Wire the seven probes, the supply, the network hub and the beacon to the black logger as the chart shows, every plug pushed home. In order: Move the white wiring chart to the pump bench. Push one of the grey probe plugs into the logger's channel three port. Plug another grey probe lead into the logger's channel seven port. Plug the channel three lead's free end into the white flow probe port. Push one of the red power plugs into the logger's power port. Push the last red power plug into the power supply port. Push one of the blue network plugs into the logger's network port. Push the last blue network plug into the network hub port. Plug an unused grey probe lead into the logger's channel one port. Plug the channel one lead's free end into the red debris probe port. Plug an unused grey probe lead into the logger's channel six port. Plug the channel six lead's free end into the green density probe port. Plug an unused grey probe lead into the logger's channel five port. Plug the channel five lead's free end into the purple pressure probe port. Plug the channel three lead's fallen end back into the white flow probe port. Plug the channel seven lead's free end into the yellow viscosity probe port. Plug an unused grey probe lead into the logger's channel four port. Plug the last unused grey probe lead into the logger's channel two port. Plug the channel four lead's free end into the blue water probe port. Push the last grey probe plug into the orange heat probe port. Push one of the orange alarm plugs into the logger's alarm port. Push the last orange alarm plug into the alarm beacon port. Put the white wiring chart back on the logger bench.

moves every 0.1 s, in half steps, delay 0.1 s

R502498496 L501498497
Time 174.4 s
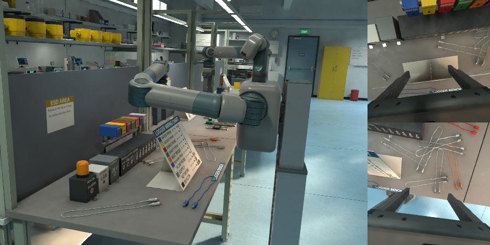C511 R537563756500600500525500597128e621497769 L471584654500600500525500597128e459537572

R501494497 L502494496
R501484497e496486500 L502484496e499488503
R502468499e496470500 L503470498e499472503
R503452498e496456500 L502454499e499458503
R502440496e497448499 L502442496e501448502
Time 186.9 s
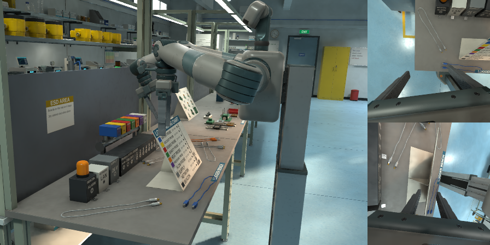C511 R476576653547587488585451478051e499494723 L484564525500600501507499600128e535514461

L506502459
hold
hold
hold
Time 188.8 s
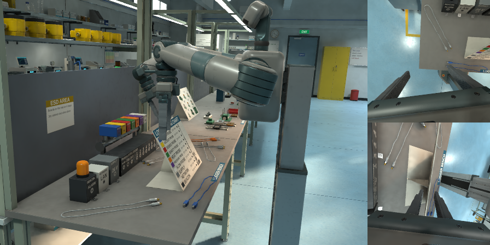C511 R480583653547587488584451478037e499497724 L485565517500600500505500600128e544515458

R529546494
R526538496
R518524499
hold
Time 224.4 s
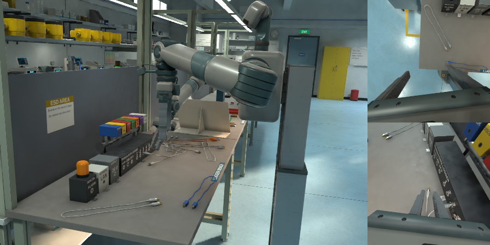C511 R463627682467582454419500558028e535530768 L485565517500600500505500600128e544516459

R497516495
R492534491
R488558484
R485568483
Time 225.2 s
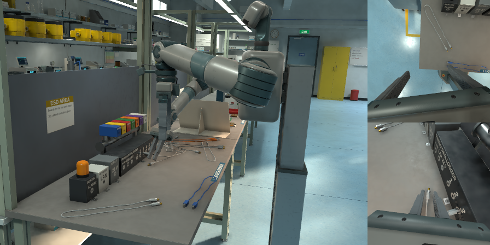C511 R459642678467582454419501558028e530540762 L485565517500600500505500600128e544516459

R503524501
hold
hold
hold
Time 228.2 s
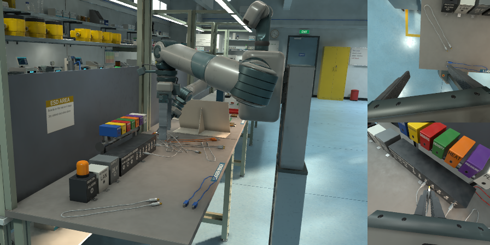C511 R467610715445582486476501597013e562530781 L485565517500600500505500600128e544516459

R511438615503566501500e527476510
R492458596502554499500e505484504
R467482569500536500500e478492495
R448502550500520500500
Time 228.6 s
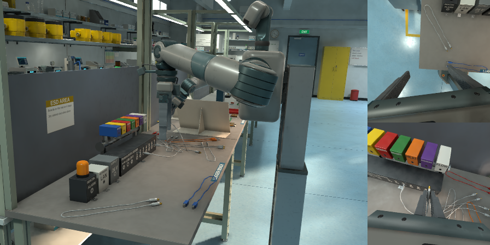C511 R469599736444582510518500598013e569526784 L485565517500600500505500600128e544515459

R444514531
R449516519
R468508510
hold
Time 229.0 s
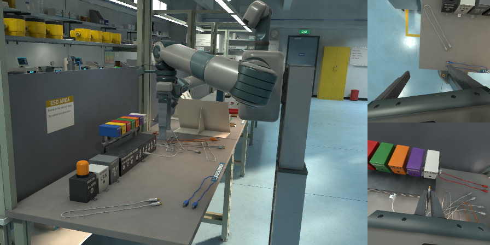C511 R459600743445582515527500596013e563526782 L485565517500600500505500600128e544515459

hold
R503498501
hold
R498500501
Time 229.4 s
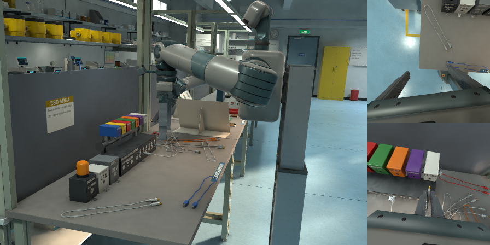C511 R457601743445582515527500596013e562527782 L485565517500600500505500600128e544515459

R488498503
R475498505
R466496506
R466496506500502500500
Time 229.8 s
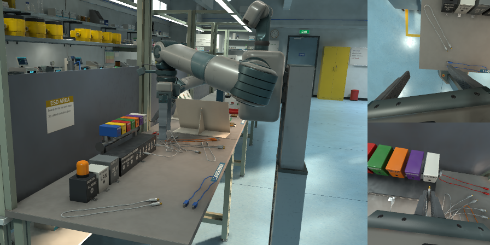C511 R455601744445582515527500596013e560527781 L485565517500600500505500600128e544515459

R473496505
R478498506
R483498506
R481498507
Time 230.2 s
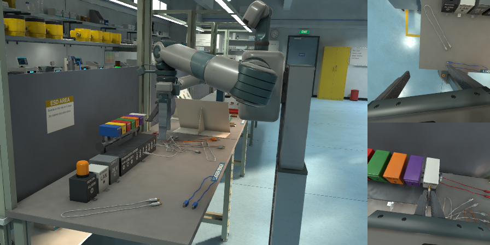C511 R449601745445582516527500596013e556527780 L485565517500600500505500600128e544515459

R479500508
R476500510
R479500508
hold
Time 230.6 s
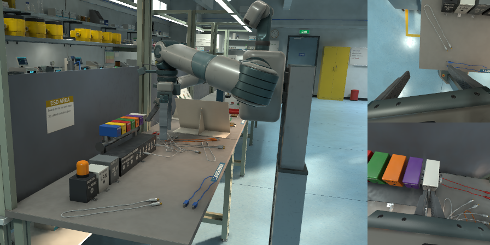C511 R447601745446583515527500596013e554527779 L485565517500600500505500600128e543515459

hold
hold
R490500506
R495500503502500503515e501494502
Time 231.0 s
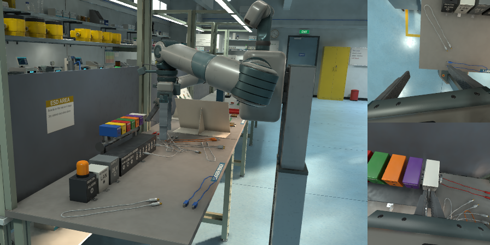C511 R447601745446583515527500596013e554527778 L485565517500600500505500600128e543515459

hold
R497500502
hold
hold
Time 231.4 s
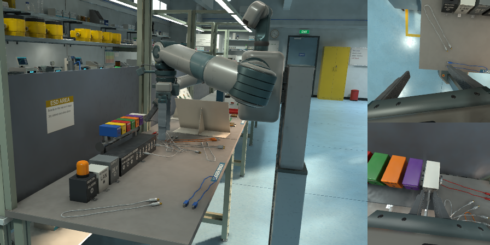C511 R446601745446582516527500596028e553526779 L484565517500600500505500600128e543516459

hold
hold
hold
hold
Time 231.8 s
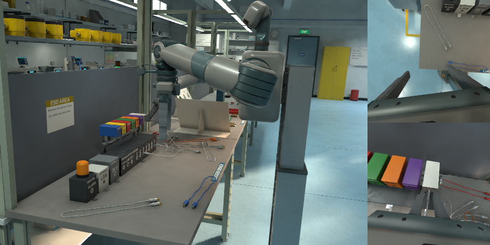C511 R446601746445582516527499596028e554526779 L485565517500600500505500600128e544516459

hold
hold
R505498501
hold
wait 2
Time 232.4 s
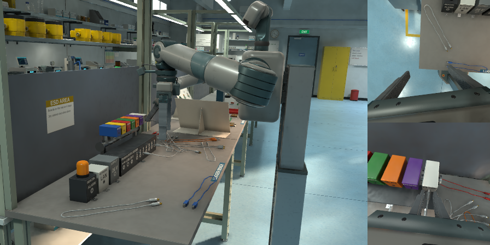C511 R447601746445582516527499596028e554526779 L485565517500600500505500600128e544516459

R512482497
R526466493
R545454489
R562454484
R589462477
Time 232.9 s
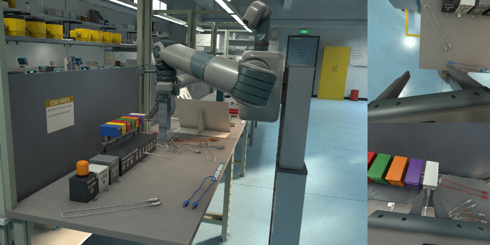C511 R450596745445582516527499596028e557524780 L485565517500600500505500600128e544516459

R613472474499500498500
R632476484498504492500e582484523
R641472497495506487500e590474521
R645462516491510477500
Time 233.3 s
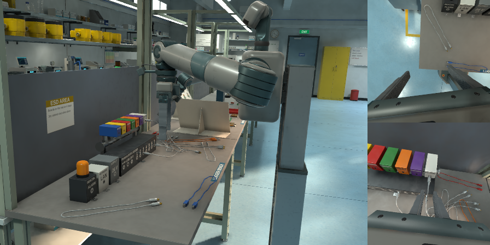C511 R469590741446583516528500596028e569522784 L485565517500600500505500600128e544516459

R646460529490512471500
R646454538489514467500
R646454541488516465500
R646450541487516466500
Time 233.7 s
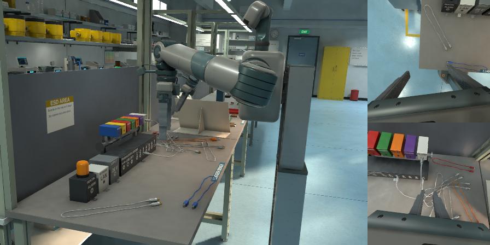C511 R494583745460590515534500594028e588517787 L485565517500600500505500600128e543516459

R647450540485516467500
R646450538485516467500
R645450539485516467500
R635452535484514470500
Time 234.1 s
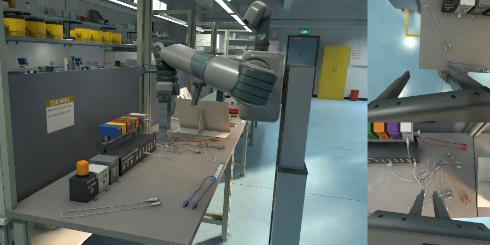C511 R520574752479597510543500590028e608515786 L485565517500600500505500600128e543516459

R625456533485514472500
R599464525488510477500
R571474518492508484500
R540486509
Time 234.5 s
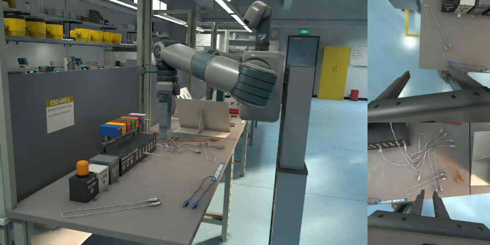C511 R542567758496600502551500586028e624516783 L485565517500600500505500600128e543516459

R518494503497502495500
hold
R503498501
hold
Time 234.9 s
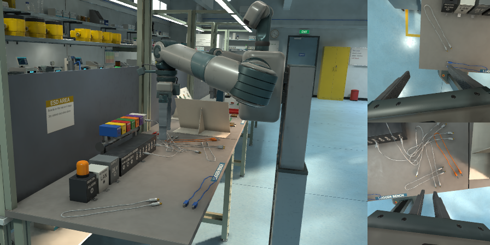C511 R547565759500600500552500585028e626516782 L485565517500600500505500600128e543516459

B500500501
B503496510
B509489527
B515482544
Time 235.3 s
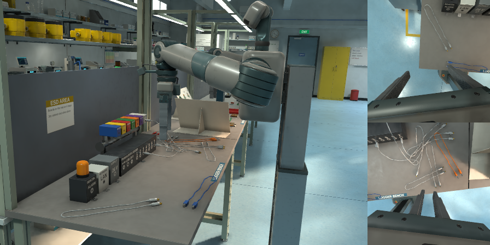C511 R546565759500600500551500586028e624516783 L486565517500600500504500600128e545516459

B519478556
B521476561
B520477559
B517480549
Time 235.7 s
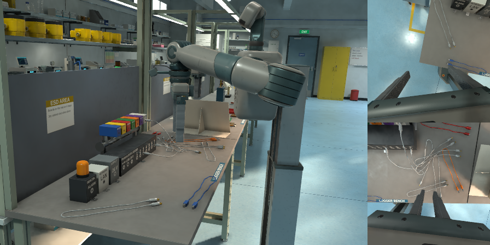C511 R518565760500600500537500593028e593516796 L497565511500600500489500599128e564516463

B511486535
B505494517
hold
hold
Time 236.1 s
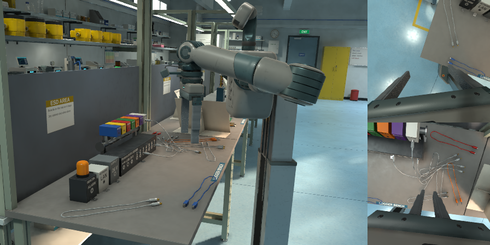C511 R499565758501600500527500596028e570516802 L505565509500600500478500598128e578516468

hold
hold
hold
hold
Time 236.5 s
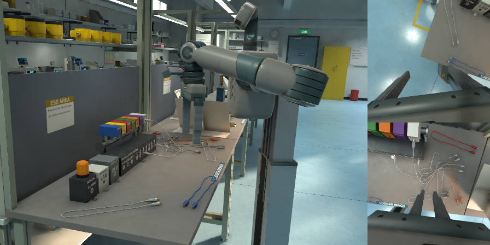C511 R500565757500600500527500596028e570516801 L506565508500600500478500598128e578516467

hold
hold
hold
hold
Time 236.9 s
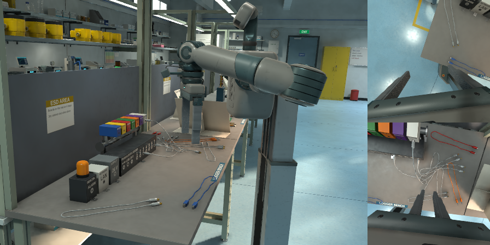C511 R500565758500600500527500596028e570516802 L506565508500600500478500598128e578516467

hold
R492510517501510504500
R483522536502520508500
R465542563505536511500
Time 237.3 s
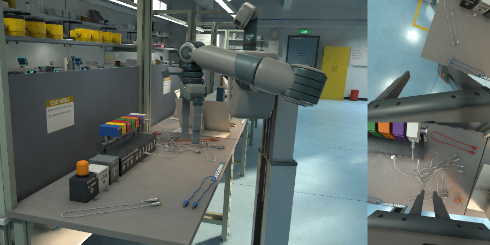C511 R500565758500600500529500596028e570516802 L506565508500600500478500598128e578516467

R453556585509548516500
R441568603512560520500
R436574615514566521500
R435576619516568521500
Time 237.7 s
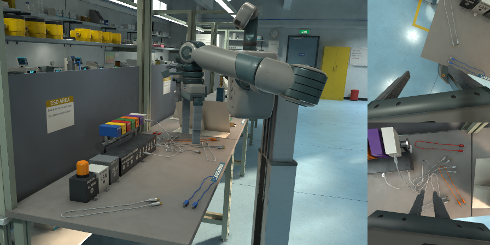C511 R492575772492600505553500584028e574516801 L506565508500600500478500598128e578516467

R436578623519568518500
R438576623521568517500
R438576623523570515500
R440576622524570512500
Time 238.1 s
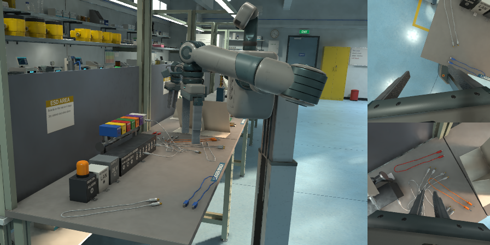C511 R480589794488597520584499555028e570516802 L506565508500600500478500598128e578516467

R442576622525568510500
R444576621527568507500
R445574619528568505500e375524482
R448572614527566501500
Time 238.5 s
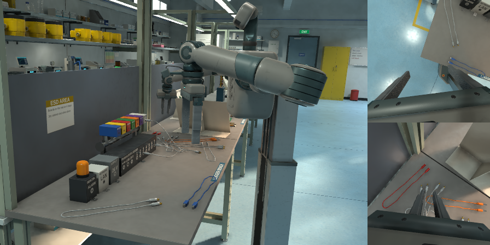C511 R469603816495593537599499515028e554519801 L506565508500600500478500598128e578516467

R451564609525562499500
R457560595522554498500
R465554578520546499500
R472550564516538498500
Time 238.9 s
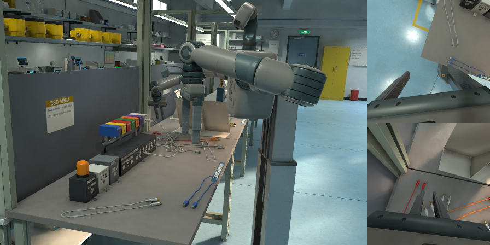C511 R460616836514586548597498475028e529525794 L506565508500600500478500598128e578516467

R481548543512526499500
R490544524508516500500
R496528507
hold
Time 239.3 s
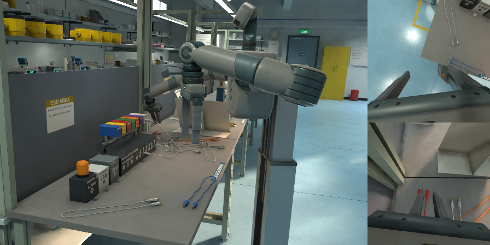C511 R456625845525582551590499457028e513534785 L506565508500600500478500598128e578516467

hold
hold
hold
hold
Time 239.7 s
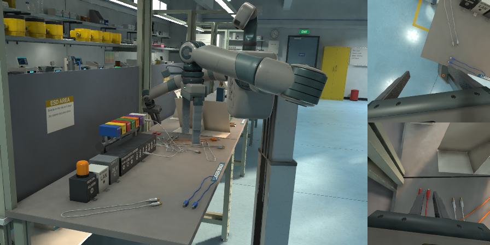C511 R456627845525582552590500457028e512535784 L506565508500600500478500598128e578516467

hold
R501498498
R501498498
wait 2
R505516505
R509534510
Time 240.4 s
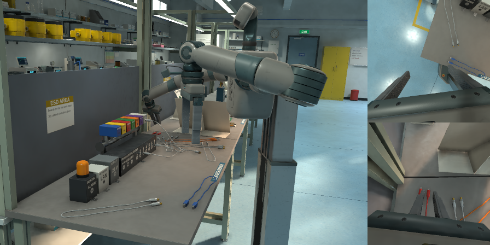C511 R456627845525582552590500457028e512535784 L506565508500600500478500598128e578516467

R513558517
R512568522500502500500
R511568518
R508556512
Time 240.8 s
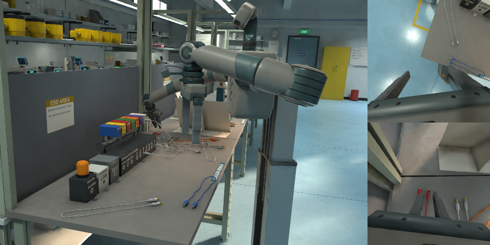C511 R457636848525582552590500456028e509542781 L506565508500600500478500598128e578516467

R505544505
R504536501
R504522499
R502508499
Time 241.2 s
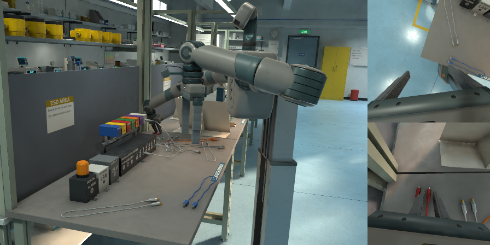C511 R458646849526582551590500456028e505550775 L506565508500600500478500598128e578516467

hold
R502498499
hold
R502498499500500500472
hold
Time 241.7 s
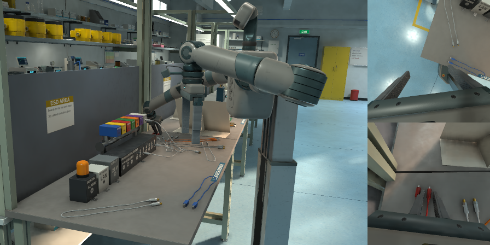C511 R458647849526582552590500456028e504552774 L506565508500600500478500598128e578516467

hold
hold
R501488498
R500470494e510466520
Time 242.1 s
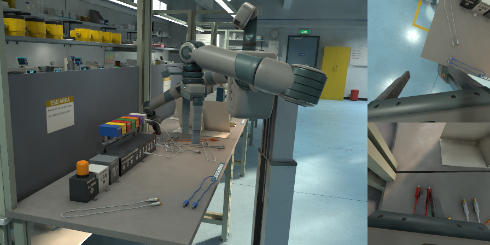C511 R458647849526582552590500456014e504552773 L506565508500600500478500598128e578516467

R499444490
R498424484
R498418484
R496428486
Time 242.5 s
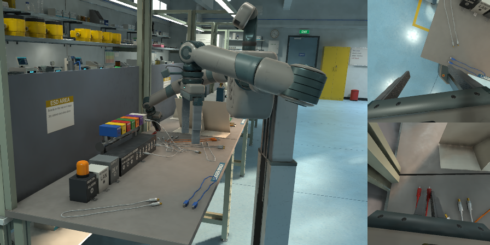C511 R457637848525582552590500456014e507544779 L506565508500600500478500598128e578516467

R497452490
R499474496500500500500
hold
hold
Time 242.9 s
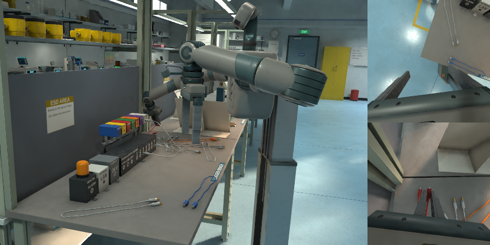C511 R457629846525582552590500456014e511537783 L506565508500600500478500598128e578516467

hold
R515496486496494501500
R531492469493488504500
R550486449487478506500
